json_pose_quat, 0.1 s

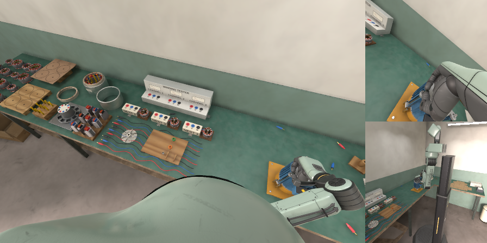R 483 -368 191, 4 0 -100, 100 -3 4, 0, tips 22 42 129, 24 68 131, 8 53 82, -14 49 73. Base. Head 19 54. Camera 99 23 923, 55 19 -81, 33 -94 0
{"arm": {"position": [0.483, -0.368, 0.191], "rotation": [0.013, 0.716, 0.698, 0.014], "gripper": 0.000, "thumb": [0.022, 0.042, 0.129], "index": [0.024, 0.068, 0.131], "middle": [0.008, 0.053, 0.082], "ring": [-0.014, 0.049, 0.073]}, "base": [0.000, 0.000, 0.000], "head": [0.336, 0.950]}

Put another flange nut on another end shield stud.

{"arm": {"position": [0.485, -0.368, 0.189], "thumb": [0.022, 0.045, 0.128], "index": [0.024, 0.066, 0.129], "middle": [0.008, 0.053, 0.083]}, "head": [0.333, 0.950]}
